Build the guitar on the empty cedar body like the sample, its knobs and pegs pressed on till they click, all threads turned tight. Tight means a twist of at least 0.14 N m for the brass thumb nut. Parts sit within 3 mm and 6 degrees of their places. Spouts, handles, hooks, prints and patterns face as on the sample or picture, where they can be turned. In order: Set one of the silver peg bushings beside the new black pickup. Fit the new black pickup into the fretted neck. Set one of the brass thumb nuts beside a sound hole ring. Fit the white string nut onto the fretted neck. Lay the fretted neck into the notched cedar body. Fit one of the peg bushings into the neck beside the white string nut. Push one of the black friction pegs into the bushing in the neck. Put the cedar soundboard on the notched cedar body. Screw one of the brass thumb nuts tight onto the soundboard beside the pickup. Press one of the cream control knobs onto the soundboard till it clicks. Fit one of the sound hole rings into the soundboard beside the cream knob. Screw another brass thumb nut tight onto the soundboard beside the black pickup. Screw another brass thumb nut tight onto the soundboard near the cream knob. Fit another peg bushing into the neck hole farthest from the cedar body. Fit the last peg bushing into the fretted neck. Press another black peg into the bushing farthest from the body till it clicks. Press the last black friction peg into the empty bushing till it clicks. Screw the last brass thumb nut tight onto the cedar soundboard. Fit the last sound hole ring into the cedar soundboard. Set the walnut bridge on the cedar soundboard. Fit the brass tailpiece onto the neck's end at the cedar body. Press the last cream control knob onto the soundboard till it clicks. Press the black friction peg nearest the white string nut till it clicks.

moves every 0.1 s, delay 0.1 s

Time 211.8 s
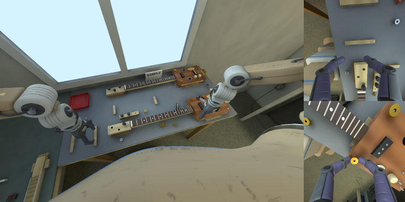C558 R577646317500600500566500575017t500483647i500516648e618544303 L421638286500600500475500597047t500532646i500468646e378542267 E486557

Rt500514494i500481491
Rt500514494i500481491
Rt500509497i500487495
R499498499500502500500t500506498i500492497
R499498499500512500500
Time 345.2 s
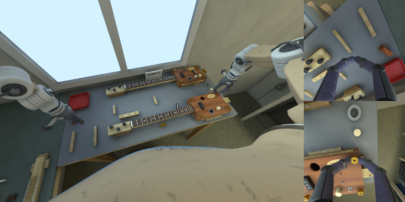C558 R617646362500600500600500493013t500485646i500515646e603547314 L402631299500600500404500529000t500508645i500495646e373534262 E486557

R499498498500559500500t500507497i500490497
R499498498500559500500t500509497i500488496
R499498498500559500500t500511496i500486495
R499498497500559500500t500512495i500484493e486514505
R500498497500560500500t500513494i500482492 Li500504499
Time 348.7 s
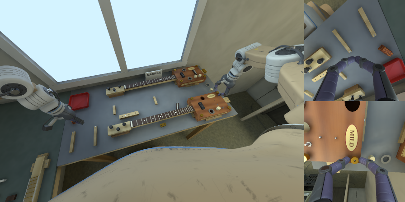C558 R617646362500600500462500592023t500480646i500519646e602550314 L402631299500600500404500529000t500508645i500495646e373534262 E486557

R498498499500440500500e496498502
R499498498500440500500e495502502
R499498498500440500500e494504502
R499498497500440500500
R499498497500440500500e497501501
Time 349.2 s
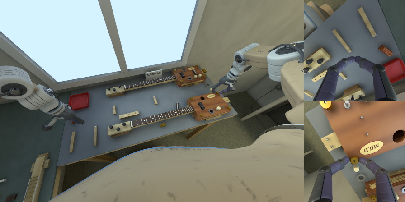C558 R617646362500600500400500507024t500479646i500520646e602549314 L402631299500600500404500529000t500508645i500495646e373534262 E486557

R499498498500440500500e495504502
R499498498500440500500e495503502
R499498498500441500500e496501501
R499498498501441500500e498503501
R499498498501440500500
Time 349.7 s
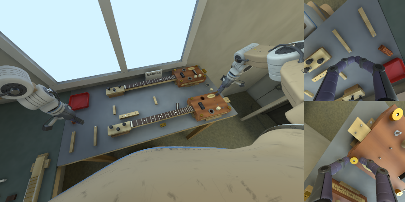C558 R617646362500600499458500409024t500479646i500520646e602549314 L402631299500600500404500529000t500508645i500495646e373534262 E486557

R500498497500439500500e496503502
R499498497500439500500
R499498498500440500500e496502502
R499497498500441500500e495503502
R499498498500440500500
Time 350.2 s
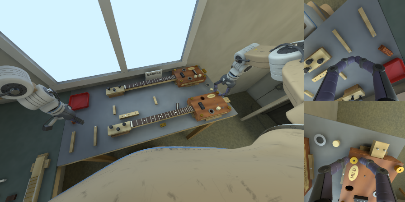C558 R617646362500600500562500422024t500479646i500520646e602549314 L402631299500600500404500529000t500508645i500495646e373534262 E486557

R499498498500439500500e497497501
R499498498500441500500t500505500i500496500
R499498497500453500500 Li500504499
R499497498501466500500t500505500i500496500
R499497498501481500500t500505500i500495500
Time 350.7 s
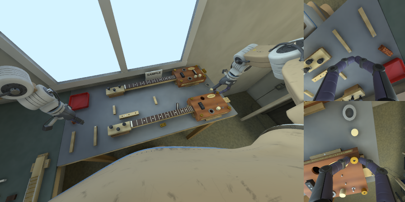C558 R617646362500600500600500503019t500482646i500518646e603546314 L402631299500600500404500529000t500508645i500495646e373534262 E486557

R499498498t500501500i500499500
Rt500506497i500492497
Rt500511495i500485493
Rt500514494i500481492
hold
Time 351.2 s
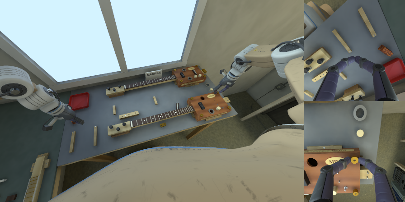C558 R617646362500600500598500520015t500484646i500516646e604545314 L402631299500600500404500529000t500508645i500495646e373534262 E486557

R499497498500502500500t500516493i500478490
R500497498500512500500t500522489i500469484
R500498498500524500500t500523489i500468483
R500498498500540500500
R499497498500551500500
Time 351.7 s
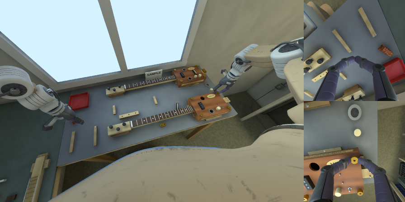C558 R617646362500600500600500495012t500485646i500514646e603547314 L402631299500600500404500529000t500508645i500495646e373534262 E486557

R499497498500557500500
R500498498500558500500
R500497498500558500500
R499497497500556499500
R499498497500548499500e486512505
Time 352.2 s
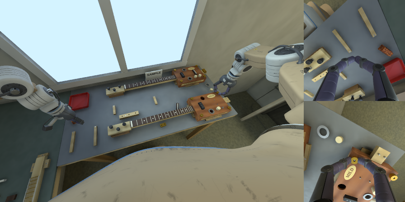C558 R617646362499600500555500417012t500486646i500514646e602551314 L402631299500600500404500529000t500508645i500495646e373534262 E486557

R499498497500537500500
R499497497500533500500
R499497497500532500500
R499498497500531500500
R499497497500532500500
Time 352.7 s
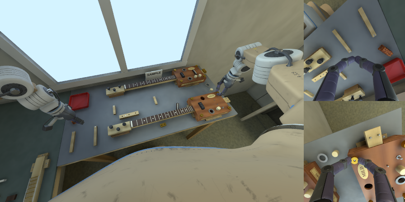C558 R618646362500600500485500401012t500486646i500515646e596555316 L402631299500600500404500529000t500508645i500495646e373534262 E486557

R499497497500532500500
R499498497500532499500
R499497496500532499500e499500501
R499497496500532500500e499500500
R499498497500532500500e501499500 Li500503498
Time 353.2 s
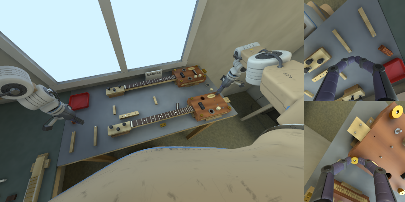C558 R618646362500600500432500427012t500486646i500514646e593557317 L402631299500600500404500529000t500508645i500495646e373534262 E486557

R499497497500532500500
R498497496501532500500
R498498496500532500500
R498498497500532500500e506497499
R498497497500533500500
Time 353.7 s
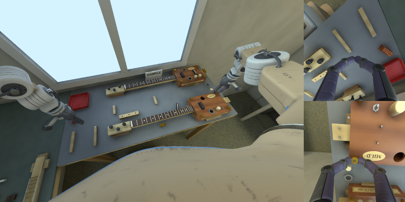C558 R618646362500600500403500476012t500486646i500515646e592557317 L402631299500600500404500529000t500508645i500495646e373534262 E486557

R498497497500532500500
R498497497500532500500e500499500
R498497497500532500500
R498498497501532500500
R498497497501531500500e499500500
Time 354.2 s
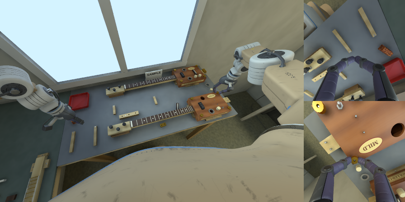C558 R618646362500600499407500536012t500486646i500514646e593556317 L402631299500600500404500529000t500508645i500495646e373534262 E486557

R498497497500531500500
R498498497500532500500
R499497497500532500500e500500500
R499497497500532500500
R499497497500532500500
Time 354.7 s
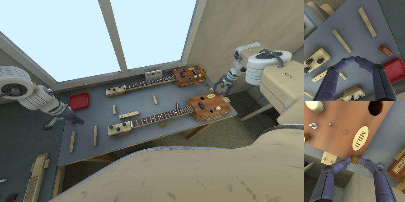C558 R617646362500600500442500581012t500486646i500514646e593557317 L402631299500600500404500529000t500508645i500495646e373534262 E486557

R498497497500532500500e500499500
R499498497500532500500
R499497497500532500500
R499497497500532499500e500499500
R498498497500533499500
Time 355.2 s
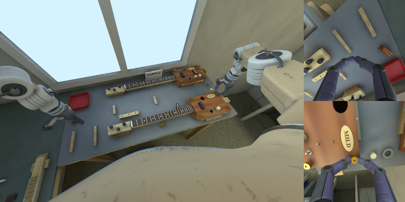C558 R618646362499600500497500600012t500486646i500514646e593557317 L402631299500600500404500529000t500508645i500495646e373534262 E486557

R498497497501532500500
R498497497501524500500
R499498497500490500500
R499498497 Li500504499
hold
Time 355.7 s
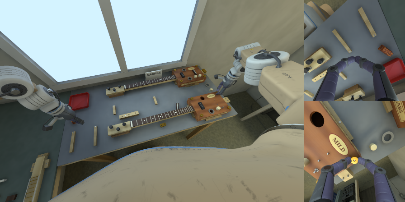C558 R618646362500600500531500595012t500486646i500514646e592557317 L402631299500600500404500529000t500508645i500495646e373534262 E486557

hold
hold
hold
R498498496500506500500e501499500
R498498496500513500500e504498499
R499498496500514500500
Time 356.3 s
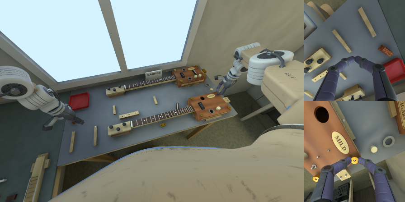C558 R617646362500600500530500596012t500486646i500515646e593557317 L402631299500600500404500529000t500508645i500495646e373535262 E486557

R498498496500511500500
R498498496500506499500
hold
R499498496500501500500
hold
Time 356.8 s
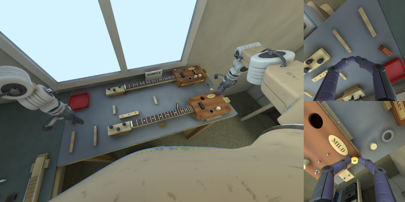C558 R618646362500600500542500591012t500486646i500515646e594556316 L402631299500600500404500529000t500508645i500495646e373534262 E486557

hold
Rt500517492i500475488
R498497497t500506498i500491497
Rt500499500i500501500
Rt500497500i500503500
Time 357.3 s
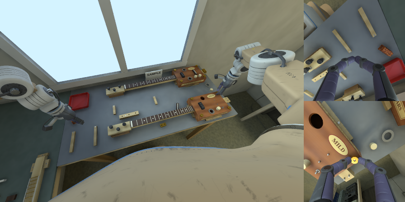C558 R618646362500600499542500591014t500485646i500516646e594556316 L402631299500600500404500529000t500508645i500495646e373534262 E486557

Rt500495500i500504500
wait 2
Rt500498500
Ri500501500
hold
R499497496
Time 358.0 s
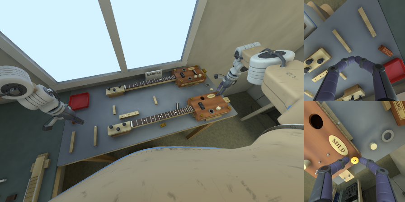C558 R617646362500600499542500591024t500479646i500520646e593556317 L402631299500600500404500529000t500508645i500495646e373534262 E486557

R499493496e508494498
R499488496e514489498
R499483497e517485495
R499481497e517485494
R498482496e513488495
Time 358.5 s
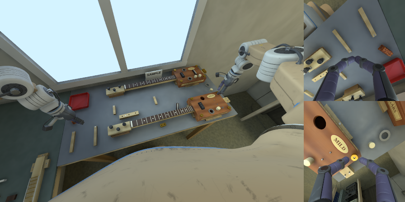C558 R618640362500600500542500591025t500479646i500520646e602550314 L402631299500600500404500529000t500508645i500495646e373534262 E486557

R498486496e506492497
R498490497501500500500e504496499 Li500503498
R498494497e501499500
Re498500502
R499497497 Li500503499
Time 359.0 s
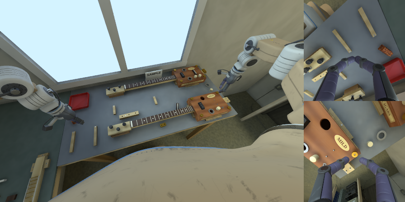C558 R617637362500600500542500591025t500479646i500520646e605548312 L402631299500600500404500529000t500508645i500495646e373534262 E486557

hold
hold
B500499501
B501491507
B504477518
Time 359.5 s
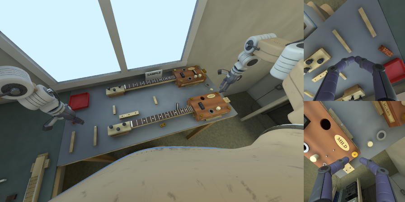C558 R617636362500600500542500591025t500479646i500520646e606548312 L402631299500600500404500529000t500508645i500495646e373534262 E486557

B507461530
R504502500 B509451538
B510447541
B509452537
B507461530
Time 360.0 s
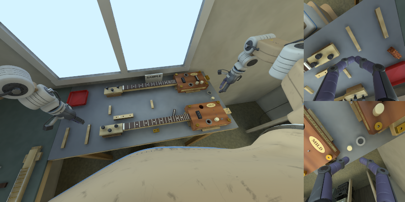C558 R617637362500600500542500591025t500479646i500520646e603548310 L402631299500600500404500530000t500508645i500495646e371534263 E486557

Li500504498 B504476519
hold
hold
Li500504499
hold
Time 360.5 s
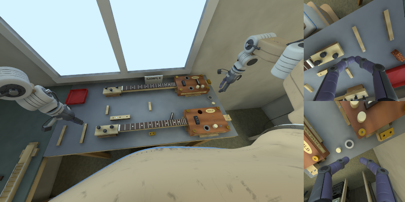C558 R617636362501600500542499591025t500479646i500520646e606547312 L402631299500600500404500529000t500508645i500495646e373535261 E486557

hold
hold
hold
R498497497500500500500
hold
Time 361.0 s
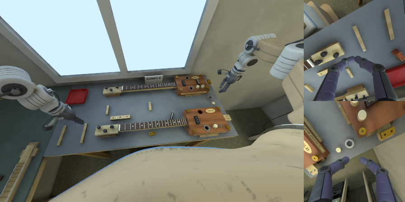C558 R617637361500600500542500591025t500479646i500520646e605548312 L402631299500600500404500529000t500509645i500495646e373534262 E486557

hold
R497502497500493500500t500496500i500504500
R495506496500485500500t500489500i500511500
R494506496500476500500
R495505496500468500500
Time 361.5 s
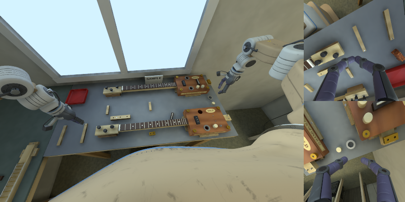C558 R616639361500600500529500596038t500472646i500526647e605548312 L402631299500600500404500529000t500509645i500495646e373534262 E486557

R495505497501464500500
R496505496500464500500 Li500503498
R496504496500464500500
R495504497500464500500
R495505497500464500500
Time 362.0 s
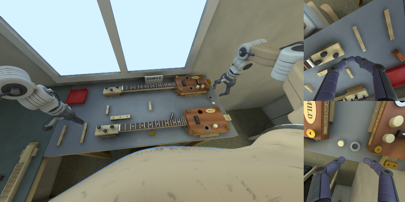C558 R614642360500600500464500593047t500468646i500531647e606548312 L402631299500600500404500529000t500508645i500495646e373534262 E486557

R495505497500464500500
R495505497500463500500
R496504496500464500500
R495504497500464500500
R496505497501464500500
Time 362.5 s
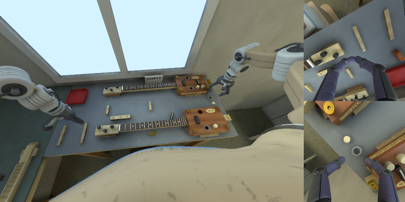C558 R612646360500600500414500550047t500468646i500531647e606548312 L402631299500600500404500529000t500508645i500495646e373534262 E486557

R496505497500465500500e495497502
R497505497500467500500e494499503
R496503498500478500500e494503501
R497503497
hold
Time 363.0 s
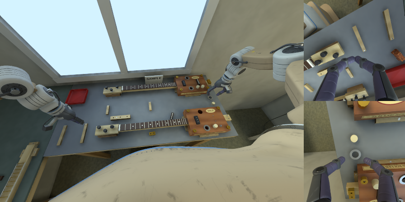C558 R610649359500600500400500500047t500468646i500531647e605548313 L402631299500600500404500529000t500508645i500495646e373534262 E486557

R499499498501500500500
hold
R499498498500500500500
hold
hold
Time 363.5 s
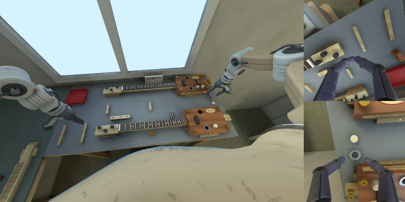C558 R610650359500600500400500499047t500468646i500531647e605548313 L402631299500600500404500529000t500508645i500495646e373534262 E486557

hold
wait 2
R498504499
R497509499
R497512499
R499512499
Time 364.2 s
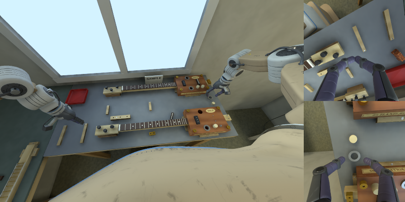C558 R610654359500600500400500500047t500468646i500531647e602552313 L402631299500600500404500529000t500508645i500495646e373534262 E486557

R499510498
R500508498t500505500i500495500
R499506498 Li500504499
R499503498t500505500i500495500
R499500498t500505500i500495500
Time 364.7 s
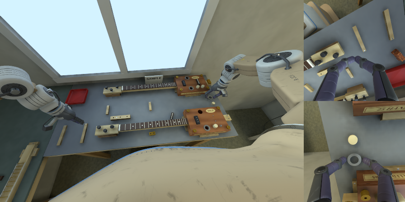C558 R610658359500600500400500499039t500472646i500528647e600556314 L402631299500600500404500529000t500508645i500495646e373534262 E486557

Rt500505500i500495500
Rt500505500i500495500
Rt500501499i500497499
Rt500504499i500492498
Rt500506498i500488497
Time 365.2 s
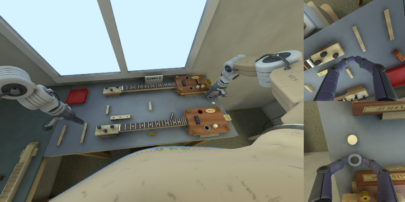C558 R610659360500600500400500500033t500476646i500525647e600556314 L402631299500600500404500529000t500509645i500495646e373534262 E486557

Ri500490497
Rt500508498i500490497
R499497498
R499491498
R499484498
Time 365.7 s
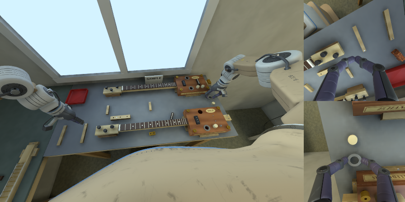C558 R610658360500600500400500499031t500477646i500524646e600556314 L402631299500600500404500529000t500509645i500495646e373534262 E486557

R499475497
R497467494500499500500
R491461488500498500500
R483460480500498500500
R474469470499498500500
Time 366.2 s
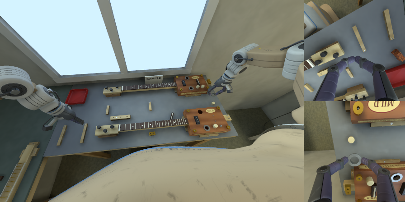C558 R607643357500600501400500498031t500477646i500524646e609545310 L402631299500600500404500529000t500509645i500495646e373534262 E486557

R467480463499497500500 Li500503498
R465490460
R464496459499498501500e508498493
R466500461499498501500e503499497
R469501464499498501500e500500500
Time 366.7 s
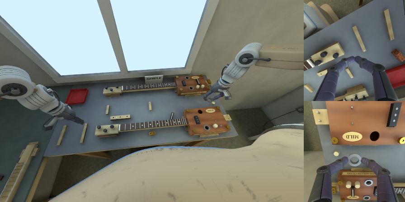C558 R590636338500600501400500493031t500477646i500524646e619539302 L402631299500600500404500529000t500508645i500495646e373534262 E486557

R474502470
R479503475499499500500
R484504481499499500500
R489505487
R494505492500499501500
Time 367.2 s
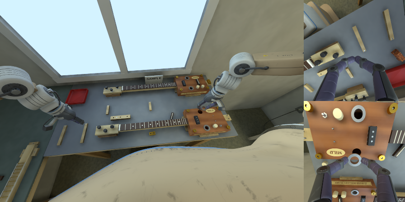C558 R579638325501600500400501491031t500477646i500524646e619540303 L402631299500600500404500529000t500508645i500495646e374535262 E486557

R498504497
hold
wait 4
R500499499
R501499499
hold
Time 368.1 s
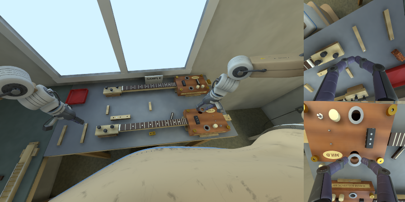C558 R578640324500600500400500491031t500477646i500524646e618541303 L402631299500600500404500529000t500508645i500495646e373535262 E486557

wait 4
Li500504499
hold
hold
R499503499
R499507500
R499509499
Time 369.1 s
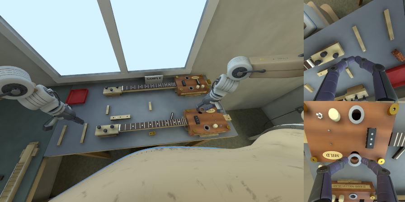C558 R578642325500600500400500491031t500477646i500524646e618542304 L402631299500600500404500529000t500509645i500495646e373535262 E486557

R499508499
R500506499
R500505499
R500504498
R500502498
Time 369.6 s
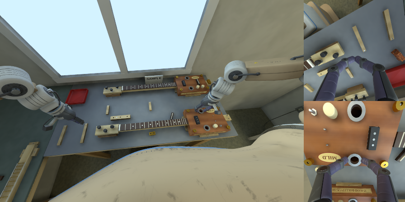C558 R578646325500600500400500491031t500477646i500524646e617544304 L402631299500600500404500529000t500509645i500495646e373535262 E486557

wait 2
Rt500504499i500495499
Rt500501500i500499500
Rt500498500i500502500
Rt500495500i500504500
hold
Ri500503500
hold
